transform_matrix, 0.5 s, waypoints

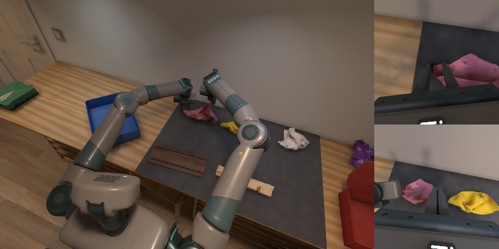R 833 -88 1062, 50 1 -87, 3 -100 0, 2. L 852 91 916, 30 9 -95, 29 -96 0, 32. Base. Camera -45 -238 1820, 64 22 -74, 36 -93 3
right matrix: 0.867 0.029 0.498 0.833 0.025 -1.000 0.014 -0.088 0.498 0.001 -0.867 1.062; gripper: 0.002
left matrix: 0.910 0.287 0.299 0.852 0.273 -0.958 0.086 0.091 0.311 0.003 -0.950 0.916; gripper: 0.032
base: 0.000 0.000 0.000

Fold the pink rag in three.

right matrix: 0.867 0.029 0.498 0.833 0.026 -1.000 0.014 -0.088 0.498 0.001 -0.867 1.061; gripper: 0.005
left matrix: 0.911 0.286 0.298 0.854 0.274 -0.958 0.085 0.085 0.310 0.004 -0.951 0.914; gripper: 0.013
